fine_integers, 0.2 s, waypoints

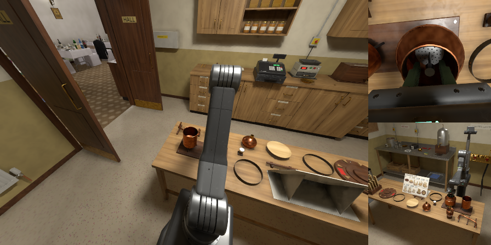R 568 -10 156, 0 0 -100, 0 -100 0, 37. Base. Camera -87 28 841, 73 25 -64, 32 -95 0
56848,-993,15593,-31411,-24,54,3724,0,0,0

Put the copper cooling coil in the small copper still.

56870,-1010,17107,-31411,-22,52,3724,1,22,0
